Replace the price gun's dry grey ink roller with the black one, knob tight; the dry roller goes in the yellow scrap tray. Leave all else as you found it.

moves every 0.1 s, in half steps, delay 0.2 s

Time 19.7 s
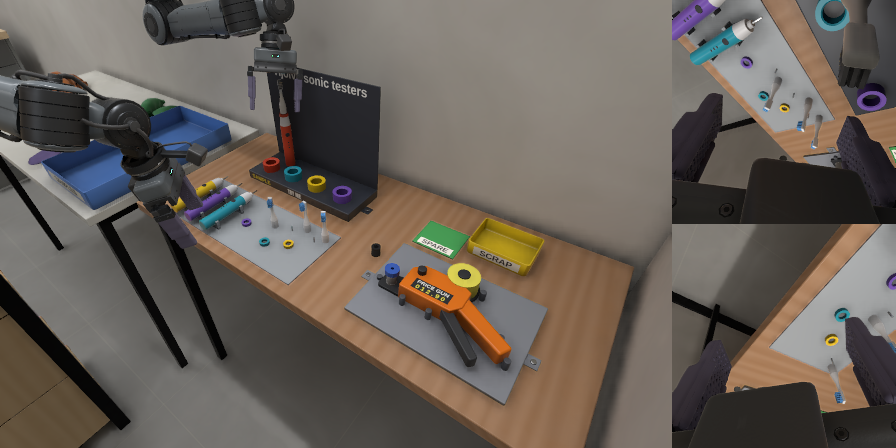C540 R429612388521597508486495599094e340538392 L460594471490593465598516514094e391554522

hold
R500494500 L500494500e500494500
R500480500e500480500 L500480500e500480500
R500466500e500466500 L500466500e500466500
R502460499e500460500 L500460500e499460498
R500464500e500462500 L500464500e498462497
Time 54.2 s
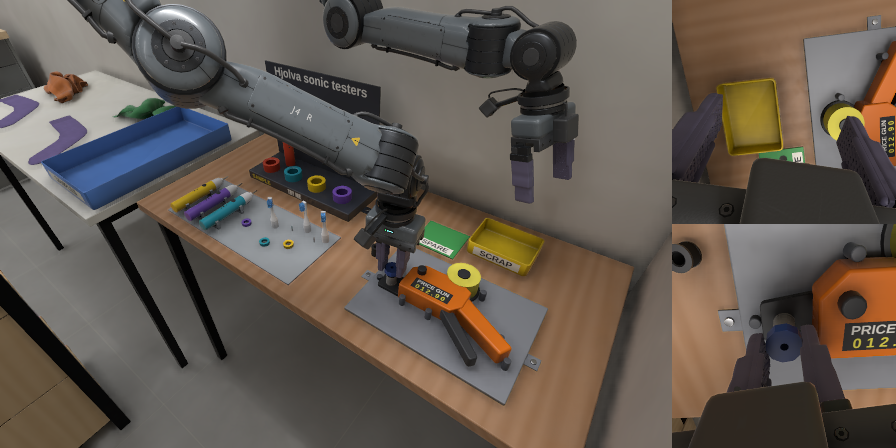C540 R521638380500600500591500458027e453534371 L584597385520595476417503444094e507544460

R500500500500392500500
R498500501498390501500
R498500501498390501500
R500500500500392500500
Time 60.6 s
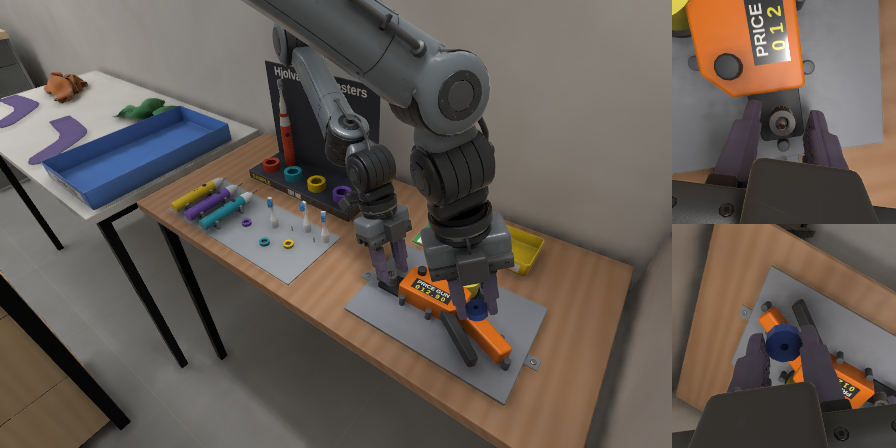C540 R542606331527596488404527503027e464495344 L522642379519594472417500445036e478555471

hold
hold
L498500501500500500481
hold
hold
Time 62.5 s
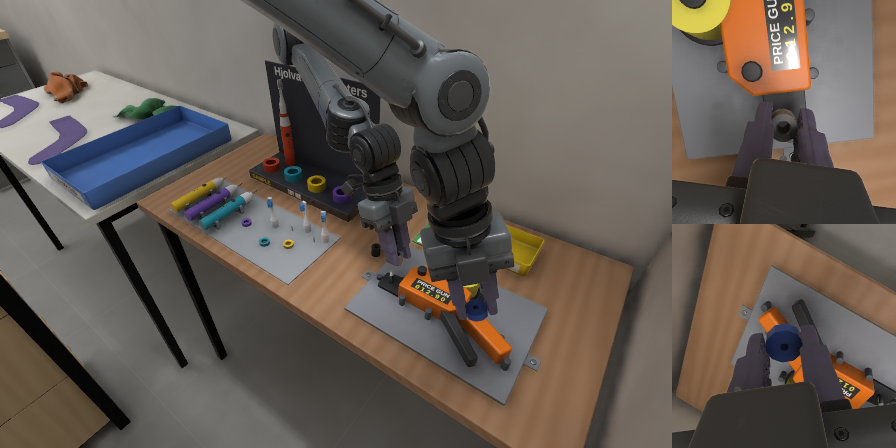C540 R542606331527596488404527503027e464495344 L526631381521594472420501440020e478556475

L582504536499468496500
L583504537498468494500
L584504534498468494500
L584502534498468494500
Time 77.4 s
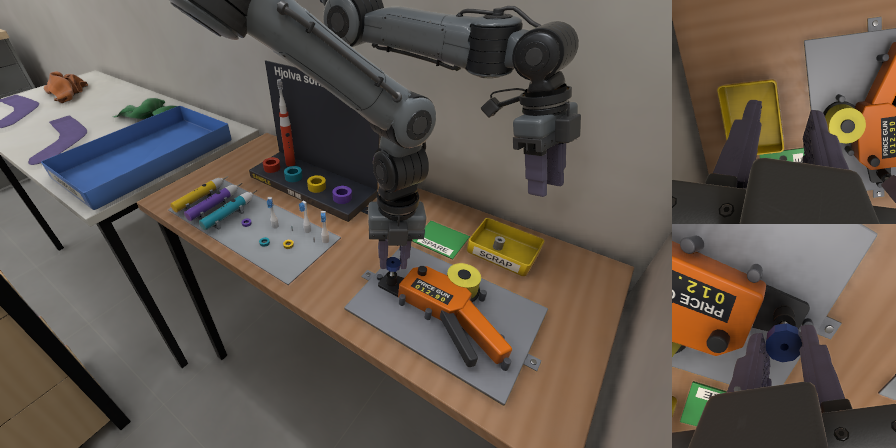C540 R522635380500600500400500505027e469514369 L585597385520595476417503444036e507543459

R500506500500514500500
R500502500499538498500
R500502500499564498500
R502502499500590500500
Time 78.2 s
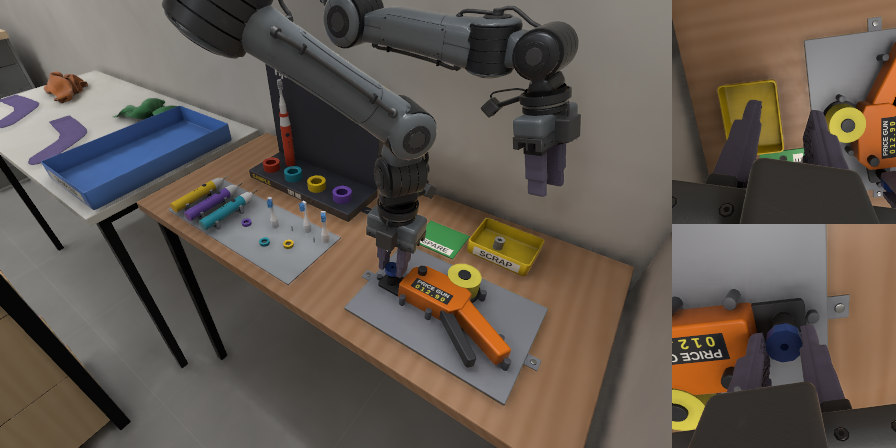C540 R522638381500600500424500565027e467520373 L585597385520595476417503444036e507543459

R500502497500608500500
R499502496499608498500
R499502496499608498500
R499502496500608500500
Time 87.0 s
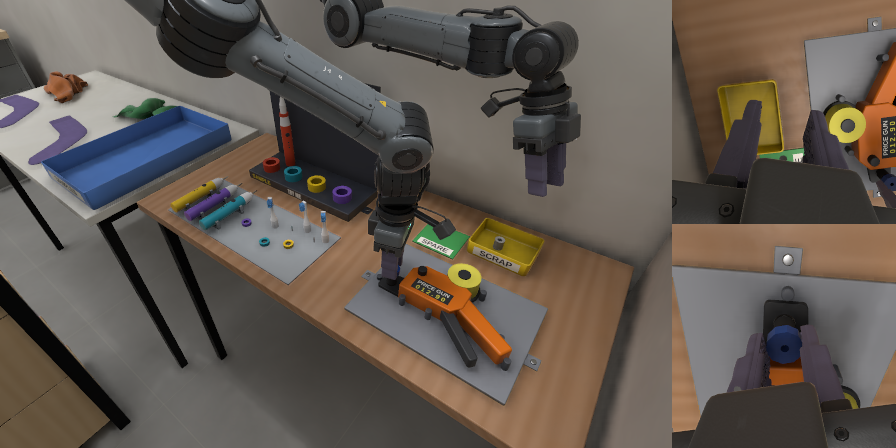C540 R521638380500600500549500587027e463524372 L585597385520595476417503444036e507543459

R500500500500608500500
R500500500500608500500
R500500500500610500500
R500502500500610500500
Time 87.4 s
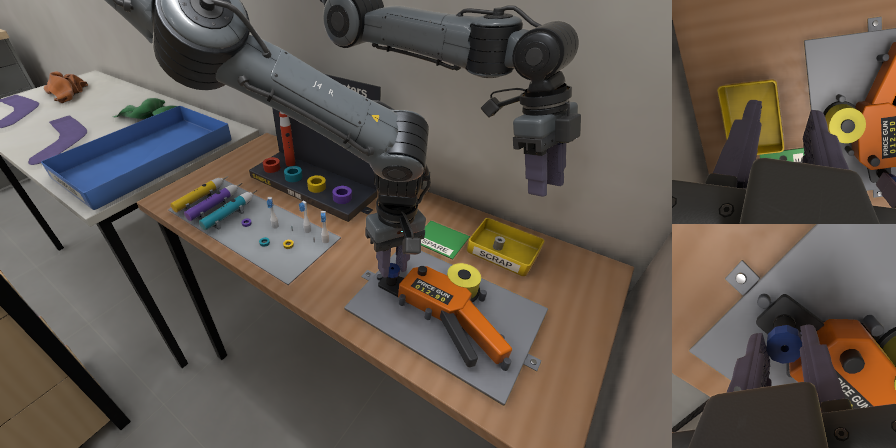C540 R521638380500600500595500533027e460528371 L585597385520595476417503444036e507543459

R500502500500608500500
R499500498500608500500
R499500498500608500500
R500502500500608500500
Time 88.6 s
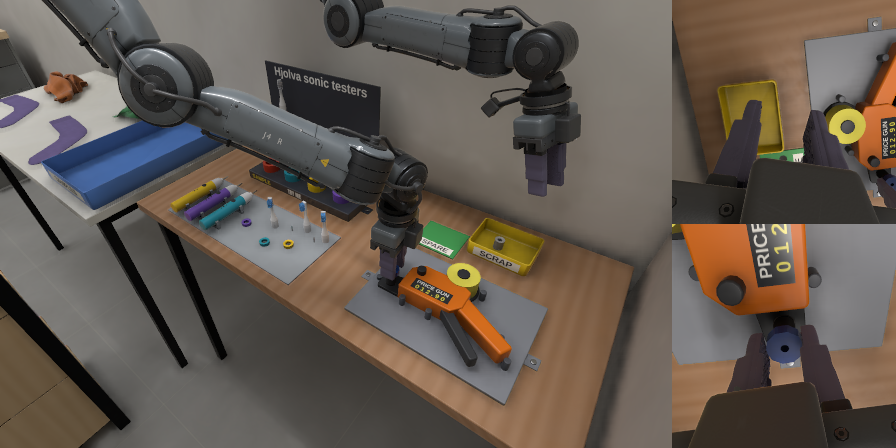C540 R522638380500600500435500424027e443543377 L585597385520595476417503444036e507543459

R501502502500608500500
R501502502500604500500
R501502502500586500500e497504520
R500500503500564500510
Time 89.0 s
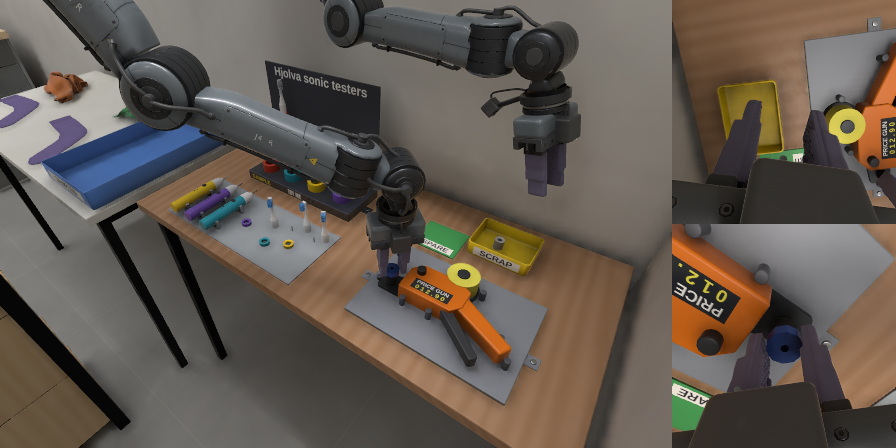C540 R521638380500600500400500496027e439547385 L585597384520595476417503444036e507543459

R500500500500536500500
hold
hold
hold
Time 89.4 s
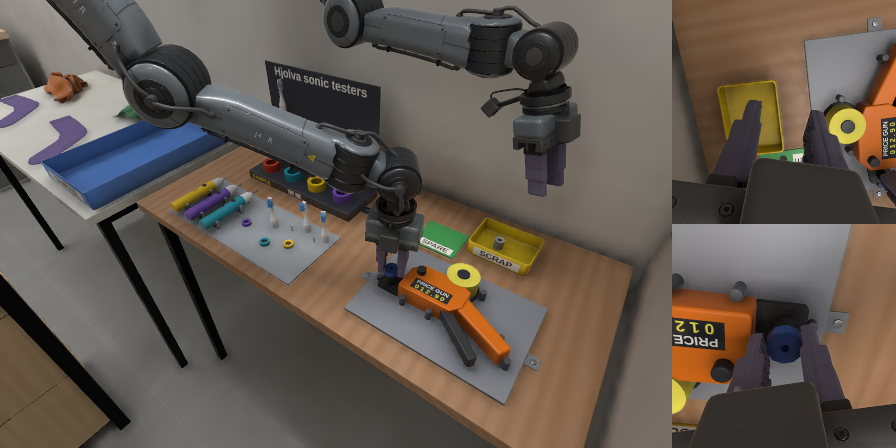C540 R521638380500600500407500536027e438548389 L585597384520595476417503444036e507543459

hold
hold
hold
R500500500500474500500
R500500500500446500500
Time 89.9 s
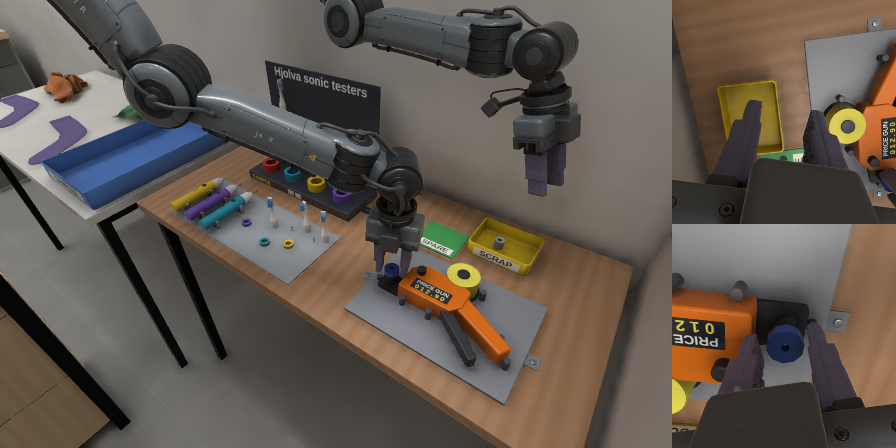C540 R521638380500600500407500536037e438548389 L585597384520595476417503444036e507543459

R500500500500420500500e506492468
R502500499500402500500
R500500497500394500500
R500500500500390500500
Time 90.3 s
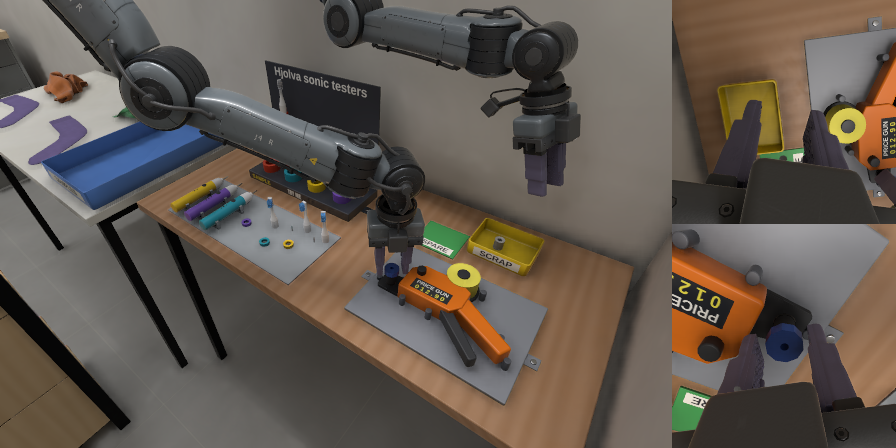C540 R521638380500600500401500490037e439547385 L585597385520595476417503444036e507543459

R500500500500392500500
R500500500501392502500
R500500500501392502500
R500498500500392500500
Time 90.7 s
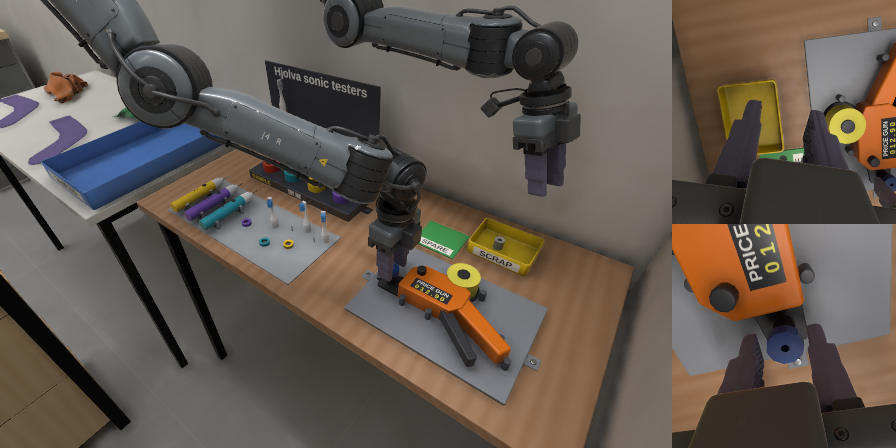C540 R521639380500600500441500419037e443544378 L585597385520595476417503444036e507543459

R499500498500392500500
R499500498501392502500
R500500500501392502500
R501500502500392500500
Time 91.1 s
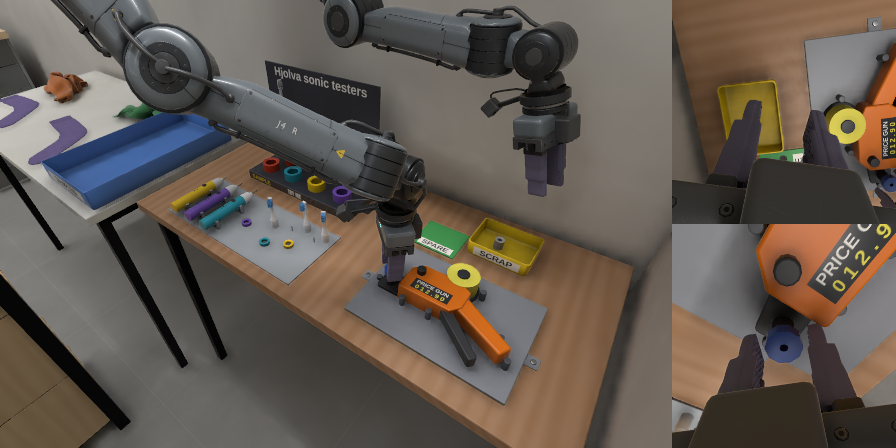C540 R521639380500600500510500400037e449538373 L585597385520595476417503444036e507543459

R500500500500392500500
R500498500500392500500
R503498500500392500500
R500500500500392500500
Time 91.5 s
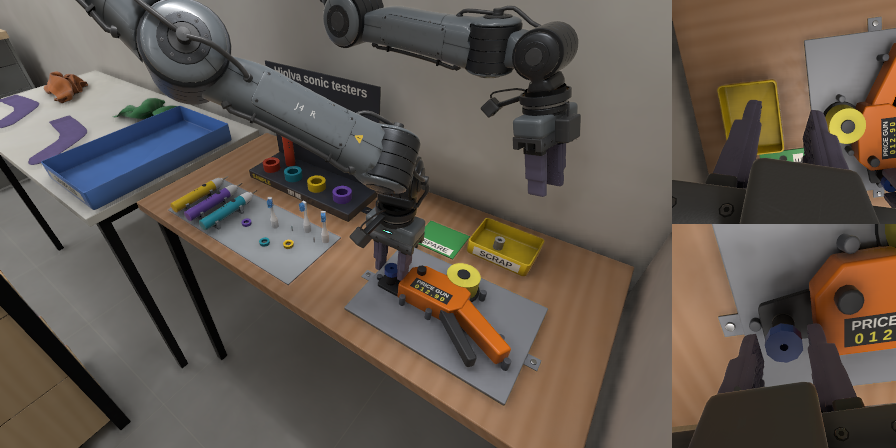C540 R521639380500600500586500449037e455533371 L585597385520595476417503444036e507543459

R500500500500392500500
R500500500500392500500
R500500500500392500500
R500500500500392500500
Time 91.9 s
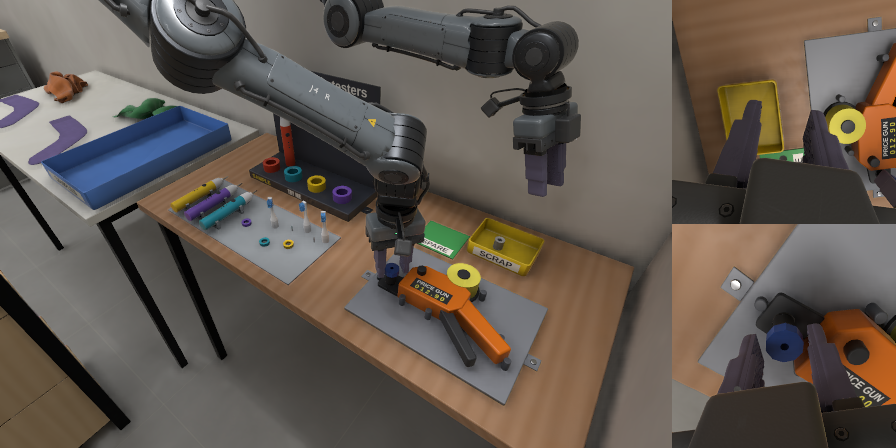C540 R521639380500600500596500529037e459529371 L585597384520595476417503444036e507543459

R501500502500392500500
R503498500500392500500
R500500500500390500500
R500500500500390500500
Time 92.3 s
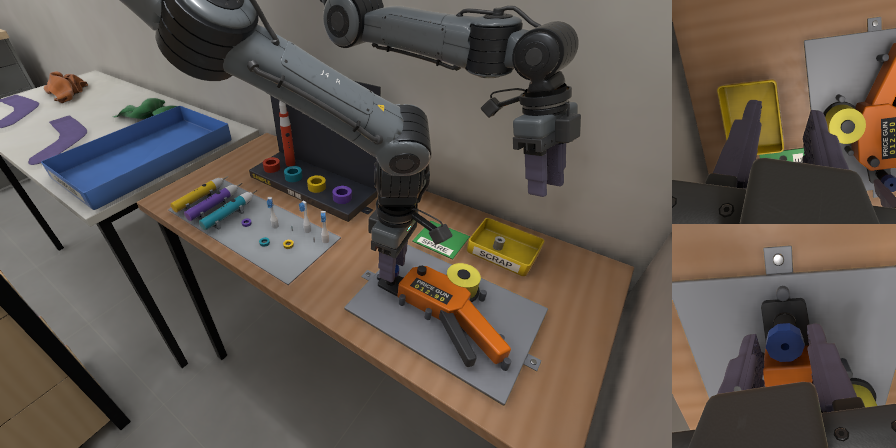C540 R522639380500600500543500590037e462525372 L585597384520595476417503444036e507543459

R498500501500392500500
R500498500500392500500
R500500500500392500500
R500500500500396500500
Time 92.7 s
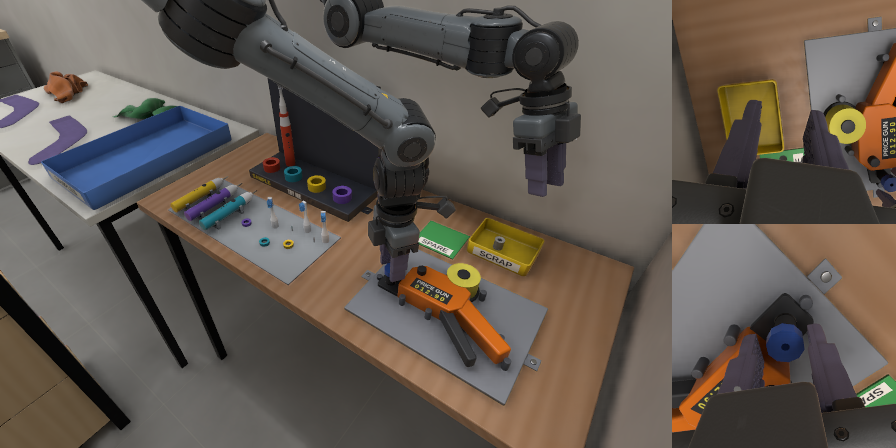C540 R521639380500600500462500593037e465522372 L585597385520595476417503444036e507543459

R501500502500412500500
R500500500500434500500
R500500500500464500500
hold
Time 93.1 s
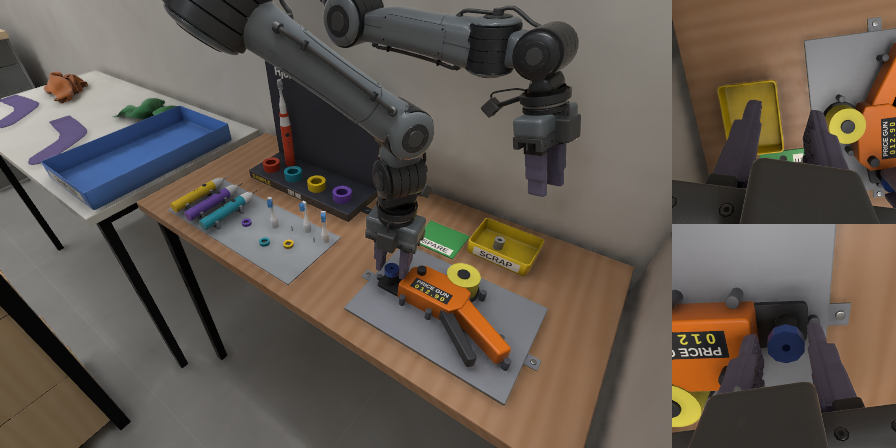C540 R522639380500600500411500545037e467518372 L585597384520595476417503444036e507543459

hold
R500500500500502500485
hold
hold
hold
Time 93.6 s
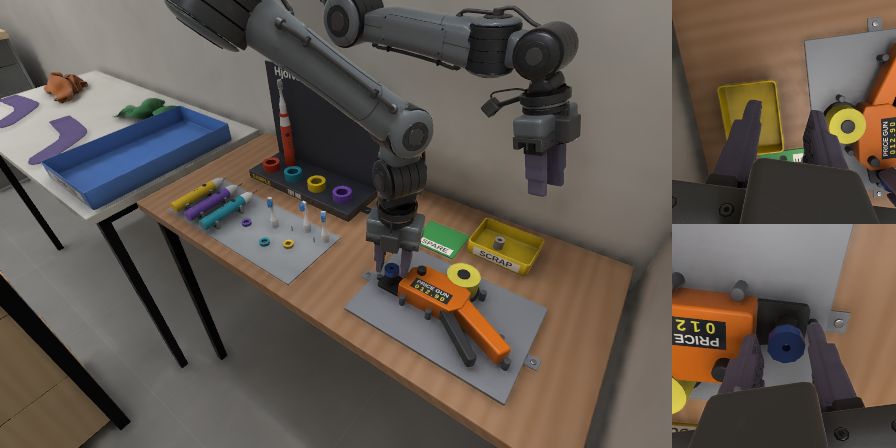C540 R522639380500600500407500536037e468518372 L585597384520595476417503444036e507543459

hold
hold
R500500500500524500494
R500500500500552500500
R500500500500578500500
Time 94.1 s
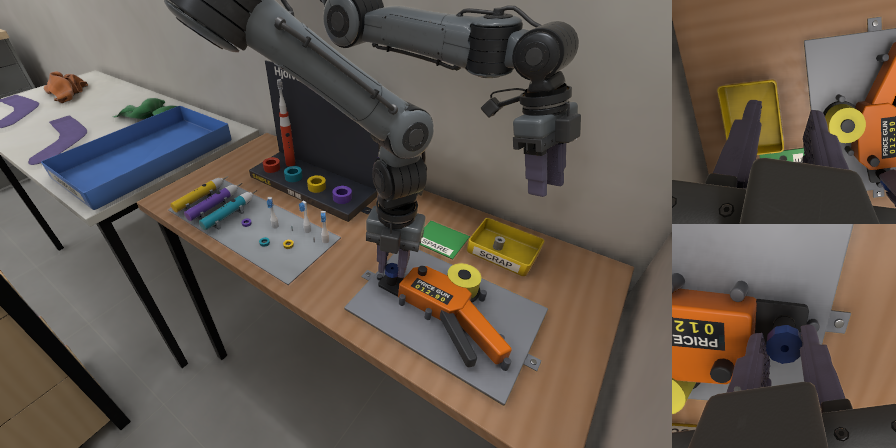C540 R522639380500600500407500536028e468518372 L585597384520595476417503444036e507543459

R500500500500598500500
R500500500500606500500
R500500500500606500500
R500500500500606500500
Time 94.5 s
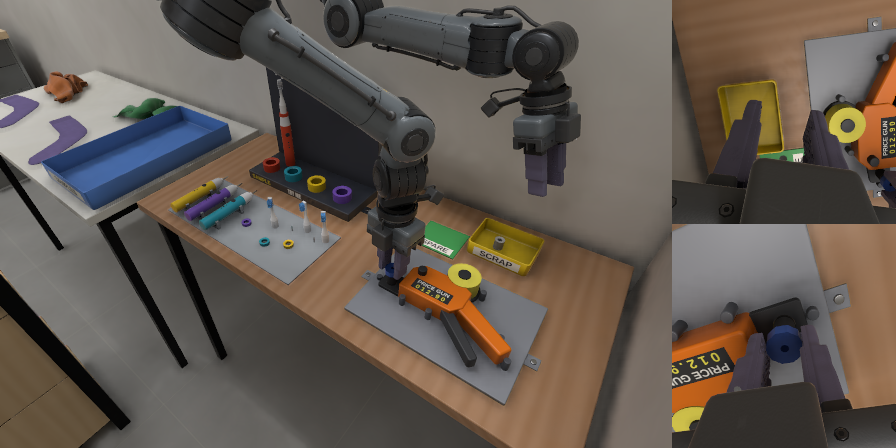C540 R522639380500600500440500580028e466520372 L585597385520595476417503444036e507543459

R500500500500606500500
R499500498500606500500
R499500498500608500500
R500500500500608500500
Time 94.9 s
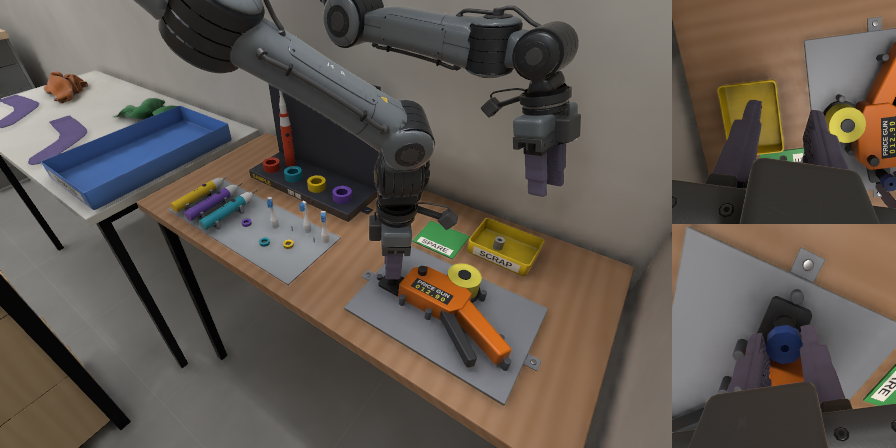C540 R522639380500600500507500600028e464524372 L585597385520595476417503444036e507543459

R500500500500606500500
R500500500500606500500
R500500500500606500500
R500500500500606500500
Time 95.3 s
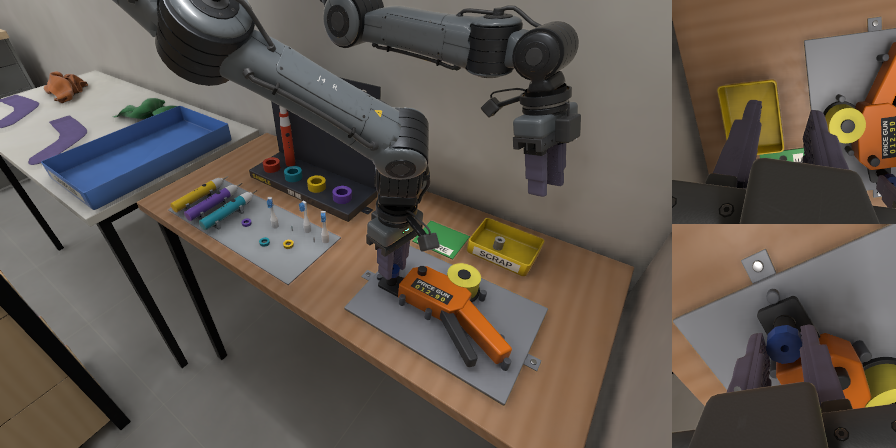C540 R521639380500600500584500555028e461527372 L585597385520595476417503444036e507543459

R500500500500606500500
R500500500500606500500
R500500500500606500500
R500500500500606500500
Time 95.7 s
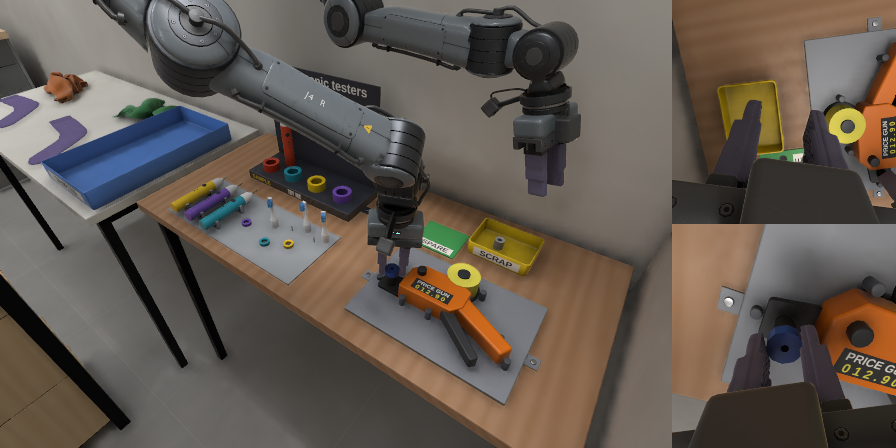C540 R521639380500600500597500477028e457531371 L585597385520595476417503444036e507543459

R500500500500606500500
R500500500500606500500
R500500500500606500500
R500500500500606500500
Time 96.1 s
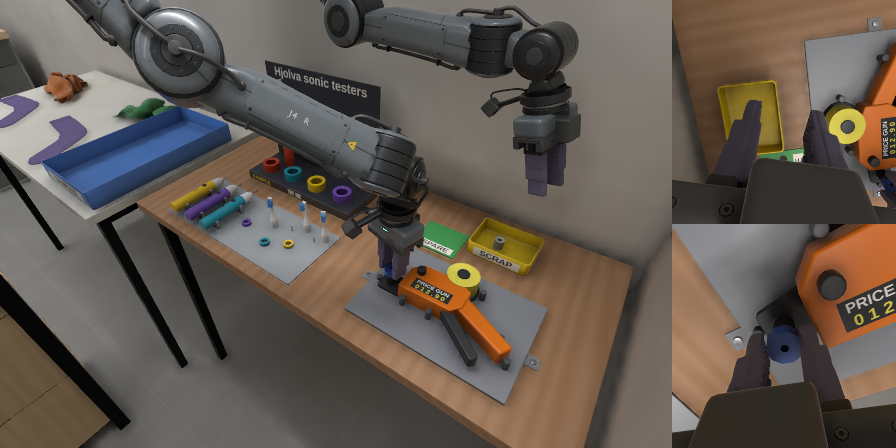C540 R522639380500600500558500419028e452535372 L585597385520595476417503444036e507543459

R500500500500606500500
R501500502500606500500
R501500502500606500500
R501500502500606500500
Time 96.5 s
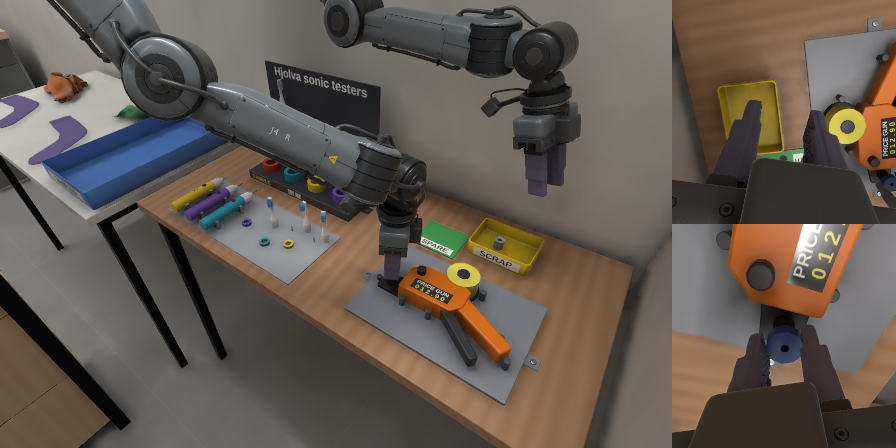C540 R521639380500600500471500404028e446541376 L585597385520595476417503444036e507543459

R500500500500606500500
R500500500500606500500
R501500502500602500500
R501500502500584500500
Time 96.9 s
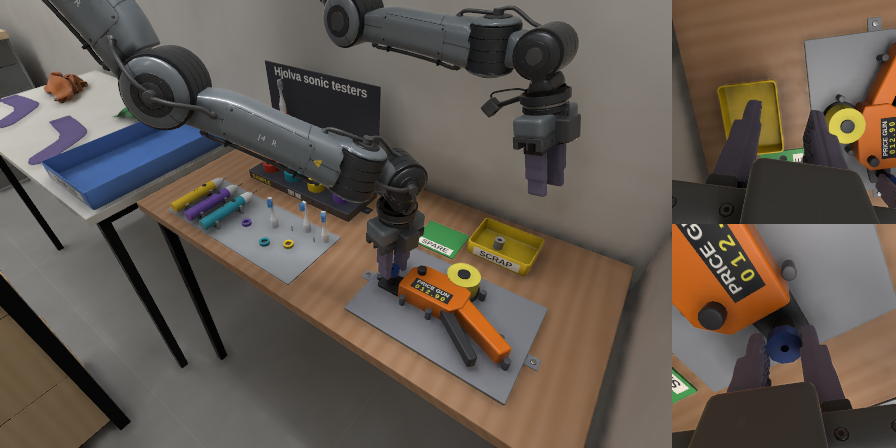C540 R522639380500600500410500456028e440546383 L585597384520595476417503444036e507543459

R500500500500564500500e497504512
R499500498500536500500
hold
hold
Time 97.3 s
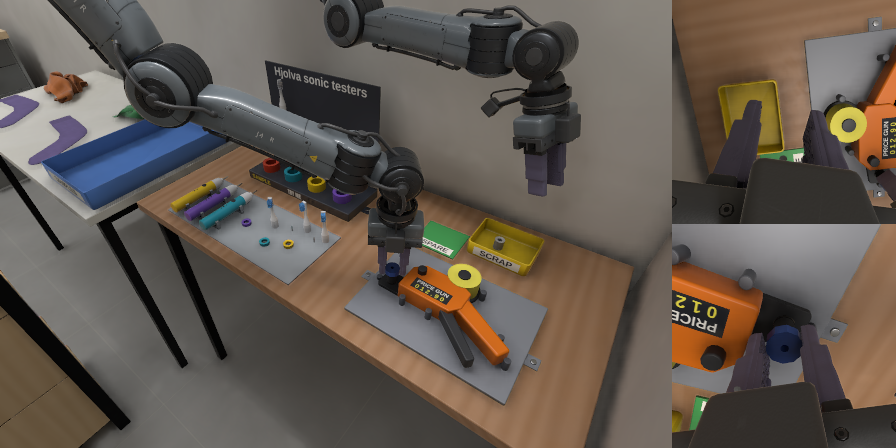C540 R522639380500600500402500518028e439548388 L585597385520595476417503444036e507543459

hold
hold
R499500498498504501512
hold
hold
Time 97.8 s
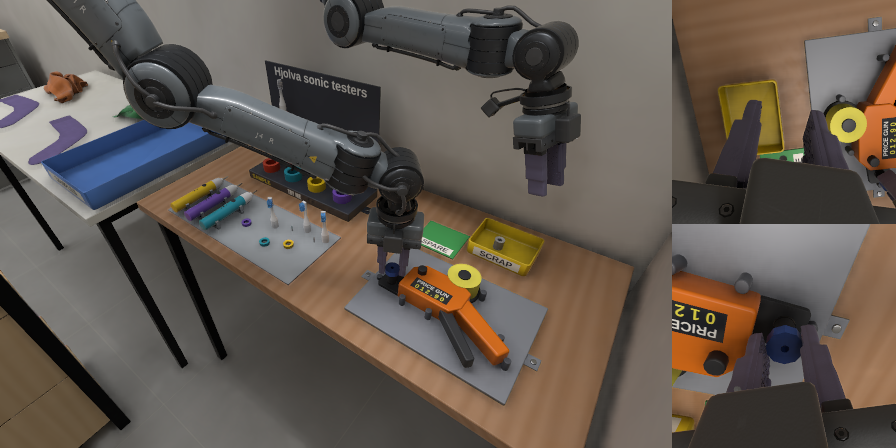C540 R522639380500600500402500522028e439548388 L585597385520595476417503444036e507543459

hold
R499500498500504500500
hold
R501494502
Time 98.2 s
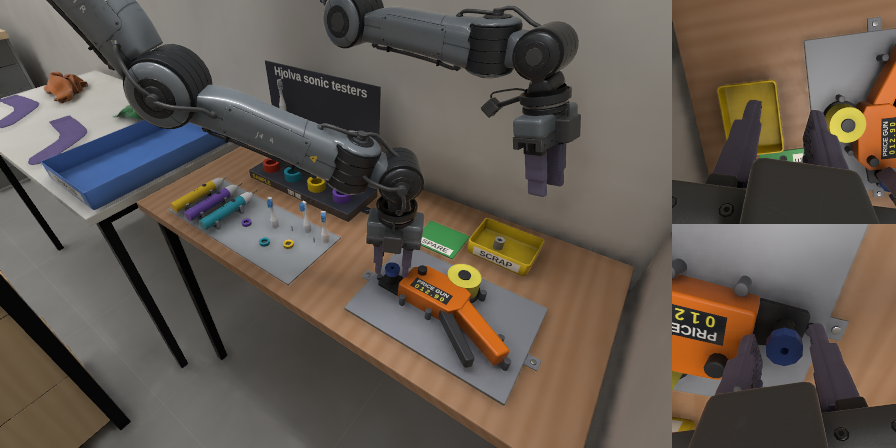C540 R521639380500600500403500523040e439548388 L585597384520595476417503444036e507543459

R501484502
R498468501
R496448501500500497500
R486434501498500491510
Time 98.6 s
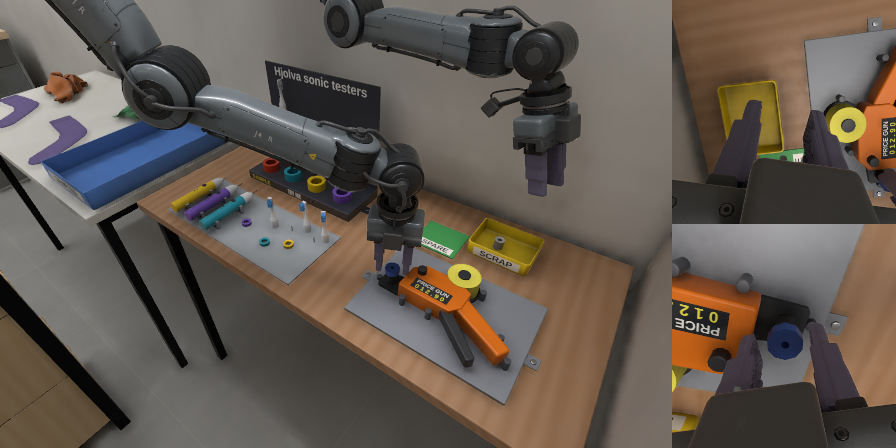C540 R522636380500600500403500524040e438548388 L585597384520595476417503444036e507543459

R470426503497500480500
R459428506496500475517
R459436506498500477500
R471450505497500480503
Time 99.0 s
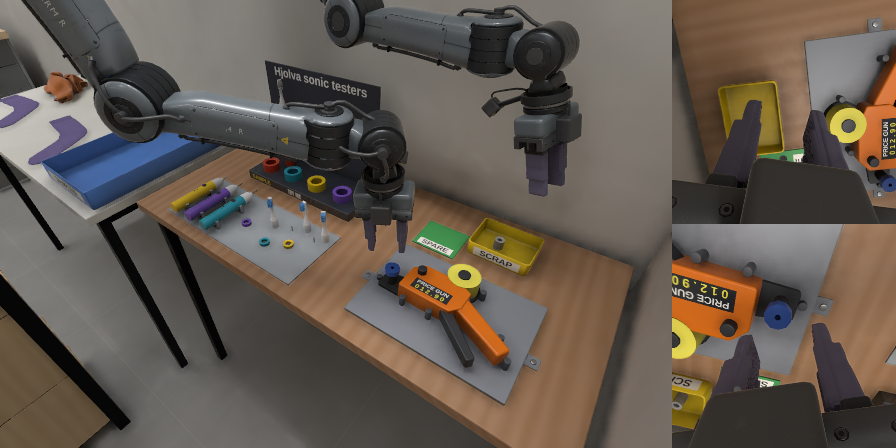C540 R517621381511599499404511524051e425554390 L585597384520595476417503444036e507543459

R481466502499500486500
R488482501500500493500
hold
hold
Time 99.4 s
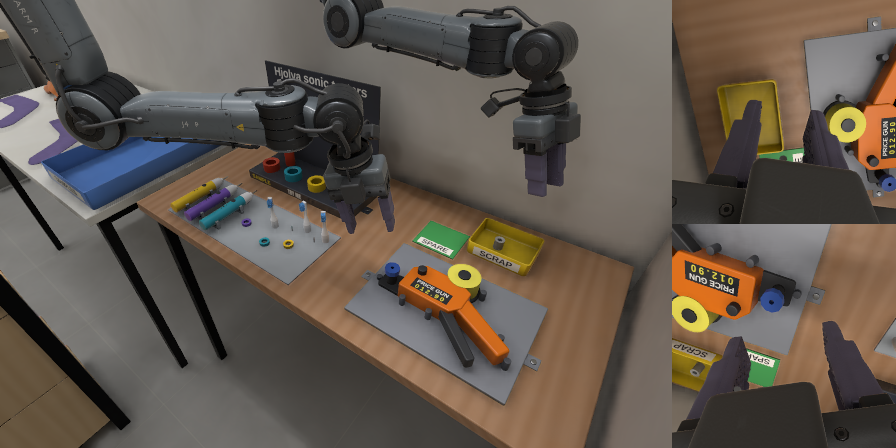C540 R511611381524597497406524524060e409557392 L585597384520595476417503444036e507543459

hold
hold
hold
hold
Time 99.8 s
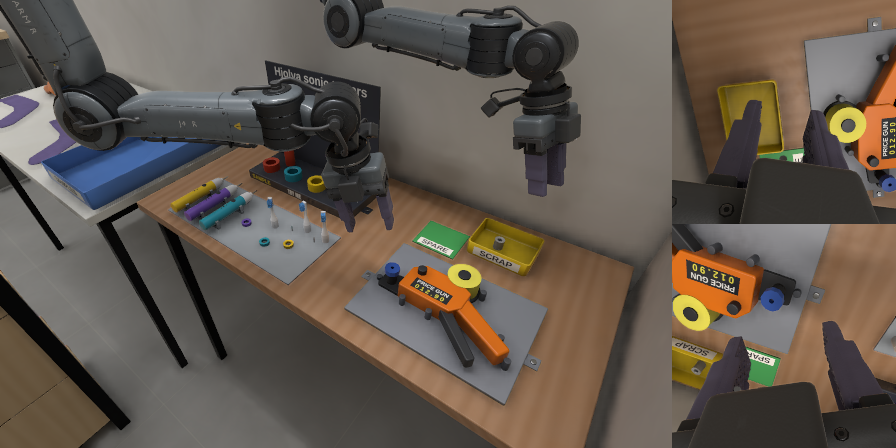C540 R511611381524597497406524524060e408557392 L585597384520595476417503444036e507543459

hold
hold
hold
hold
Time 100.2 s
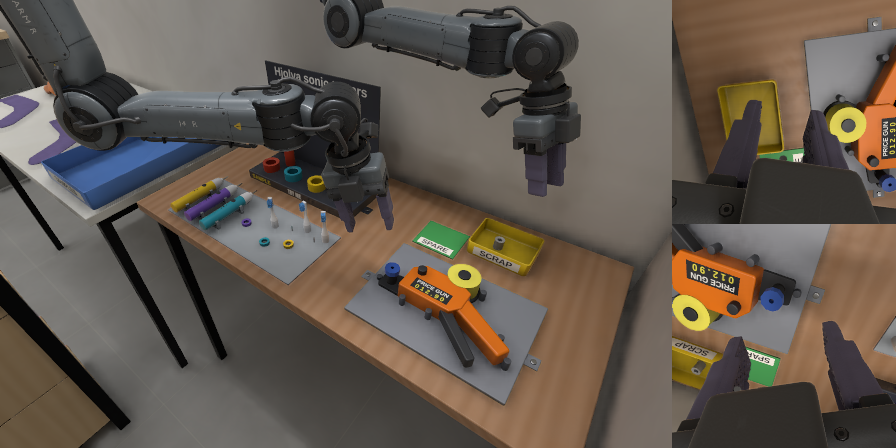C540 R511611381524597497406524524060e408557392 L585597384520595476417503444036e507543459

done
